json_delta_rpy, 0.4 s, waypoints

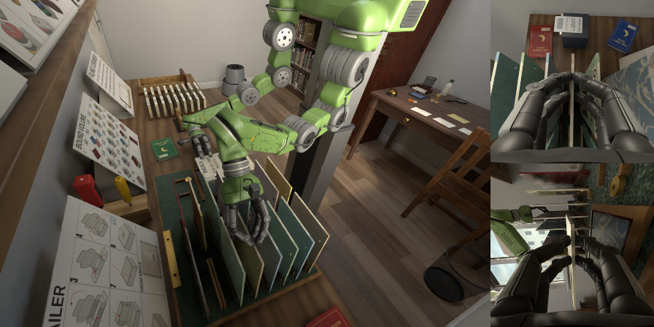R 490 16 99, 0 100 -9, -1 -9 -100, 0, tips 18 -7 146, 18 7 147, -18 8 147, -18 -7 146. L 512 485 233, 0 61 -79, 100 -1 0, 0, tips 18 6 147, 18 -6 147, -18 -9 147, -18 9 147. Base. Camera 655 717 695, -33 -67 -66, -91 40 5

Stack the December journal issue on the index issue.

{"right": {"position": {"x": -0.1, "y": 2.2, "z": -29.7}, "rotation": {"roll": -6.2, "pitch": 0.1, "yaw": -0.4}, "thumb": {"thumb_x": 0.0, "thumb_y": 23.6, "thumb_z": -13.4}, "index": {"index_x": 0.0, "index_y": -37.3, "index_z": -25.4}, "middle": {"middle_x": 0.0, "middle_y": -36.4, "middle_z": -24.5}, "ring": {"ring_x": 0.0, "ring_y": 32.3, "ring_z": -22.2}}, "left": {"position": {"x": -0.2, "y": -0.1, "z": 0.1}, "thumb": {"thumb_x": 0.0, "thumb_y": -4.8, "thumb_z": -1.5}, "index": {"index_x": 0.0, "index_y": 7.6, "index_z": -2.7}, "middle": {"middle_x": 0.0, "middle_y": 6.6, "middle_z": -1.7}, "ring": {"ring_x": 0.0, "ring_y": -6.7, "ring_z": -1.8}}}
